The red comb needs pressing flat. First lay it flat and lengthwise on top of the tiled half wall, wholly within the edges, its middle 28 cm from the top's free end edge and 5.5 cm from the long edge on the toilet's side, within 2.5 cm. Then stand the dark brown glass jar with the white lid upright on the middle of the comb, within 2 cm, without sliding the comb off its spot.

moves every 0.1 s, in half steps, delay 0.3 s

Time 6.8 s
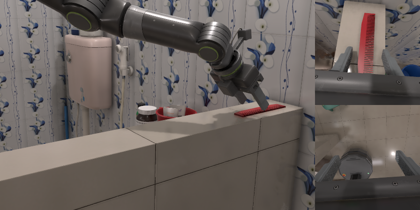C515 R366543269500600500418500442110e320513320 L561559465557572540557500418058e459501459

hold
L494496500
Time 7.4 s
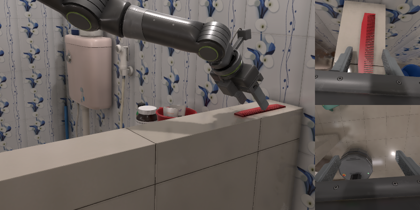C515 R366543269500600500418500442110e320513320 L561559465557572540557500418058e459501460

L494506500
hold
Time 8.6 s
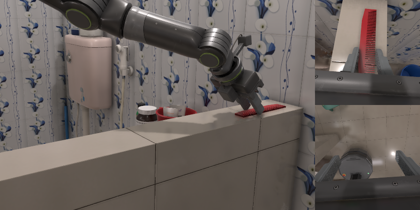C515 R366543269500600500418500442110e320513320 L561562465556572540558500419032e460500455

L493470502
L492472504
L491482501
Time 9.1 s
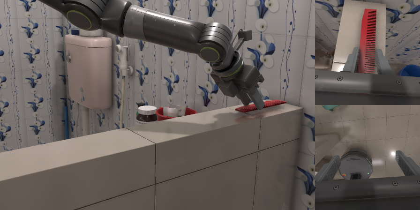C515 R366543269500600500418500442110e320513320 L561559465556572540558500419032e460500458

hold
hold
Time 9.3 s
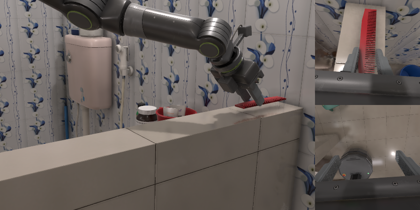C515 R366543269500600500418500442110e320513320 L561557465556572540558500419032e460501460

hold
L491496501
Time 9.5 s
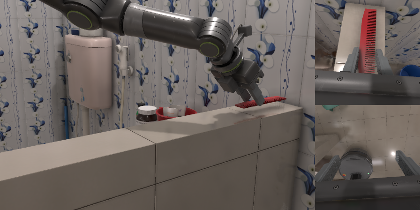C515 R366543269500600500418500442110e320513320 L561557465556572540558500419032e460500460

L489494503
hold
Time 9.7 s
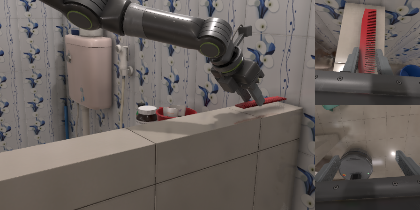C515 R366543269500600500418500442110e320513320 L561557465556572540558500419032e460500460

hold
L496496501
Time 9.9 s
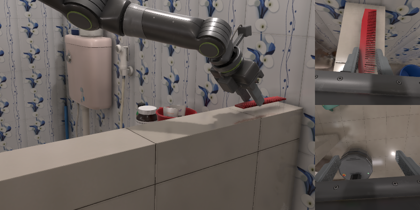C515 R366543269500600500418500442110e320513320 L560557465556572540558500419032e459501460

hold
L492492493
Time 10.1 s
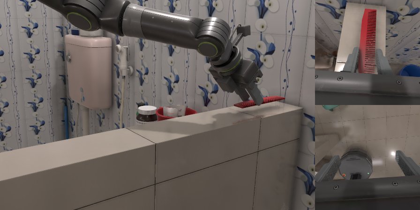C515 R366543269500600500418500442110e320513320 L560557465556572540558500419032e459501462

L483484482
L467480466
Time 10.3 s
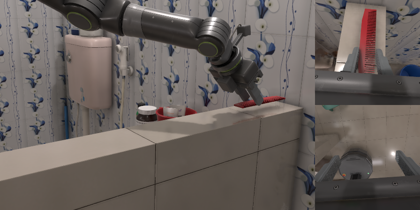C515 R366543269500600500418500442110e320513320 L560557465556572540558500419032e459501461

L449480450
L437484437
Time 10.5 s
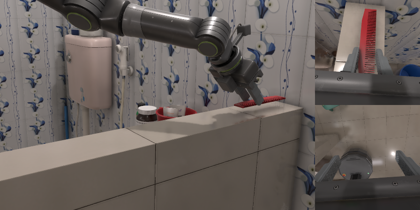C515 R366543269500600500418500442110e320513320 L560556464556572540558500419032e459501462

L430492432
L423500433502500501500
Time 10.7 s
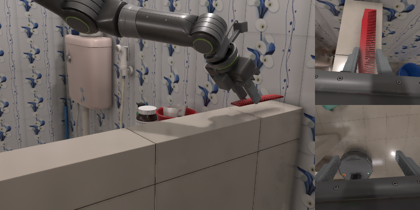C515 R366543269500600500418500442110e320513320 L556554459556572540558500419032e458503465

L420502436
L419502439500502500500
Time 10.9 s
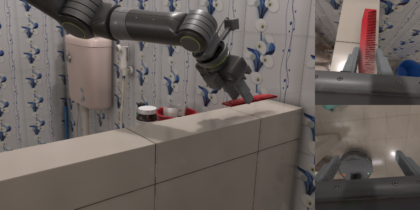C515 R366543269500600500418500442110e320513320 L549553452557572540558500419032e455506467

L416502443
L413500444
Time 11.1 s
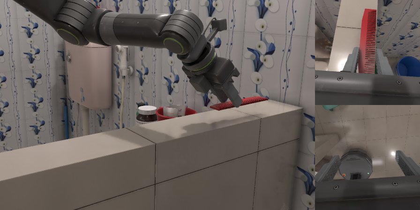C515 R366543269500600500418500442110e320513320 L540553445557572541558501418032e452510468

L412500448500500500500
L411500450
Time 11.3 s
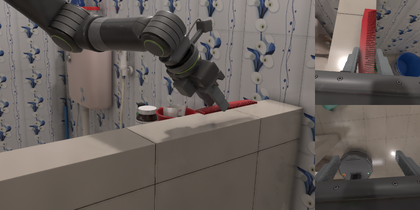C515 R366543269500600500418500442110e320513320 L532554438557572540557500418032e449514468

L409500451500502500500
L408498453500504500500
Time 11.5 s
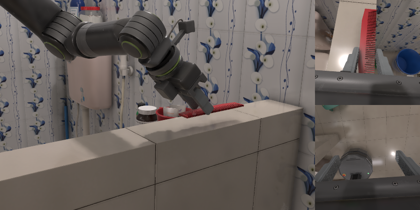C515 R366542269500600500418500442110e320513320 L522554432557572540557500418032e445519467

L408498455500504500500
L408502459
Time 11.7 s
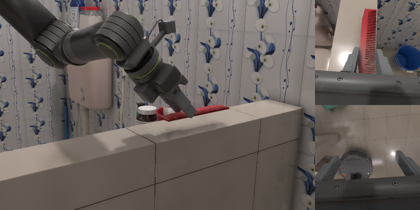C515 R366543269500600500418500442110e320513320 L513554426558572539557500418032e441524465

L408508465502498501500
L419516471502496501500
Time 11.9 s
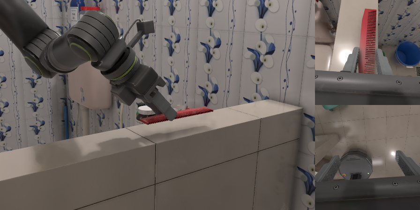C515 R366543269500600500418500442110e320513320 L503554421558572538555500416032e435529463

L441528481500496500500
L465534491500496500500
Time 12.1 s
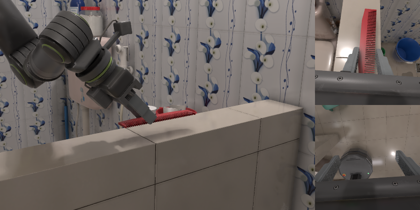C515 R366543269500600500418500442110e320513321 L493554417558572538555500416032e428534459

L485530499
L495518503500500500520
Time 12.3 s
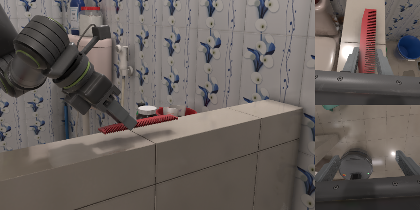C515 R366543269500600500418500442110e320513321 L485557413558572539556500417032e421539454

hold
hold
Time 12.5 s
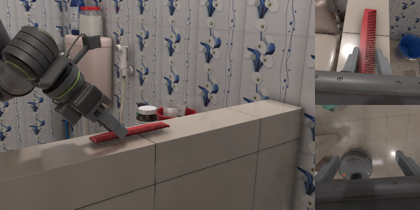C515 R366543269500600500418500442110e320513321 L482561413557572540557501418032e416541452

hold
hold
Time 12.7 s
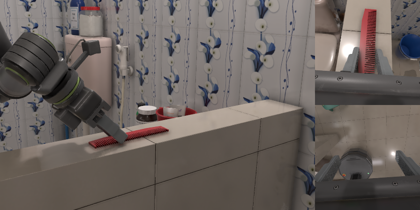C515 R366543269500600500418500442110e320513321 L482562413557571540557501418032e414542452

hold
hold
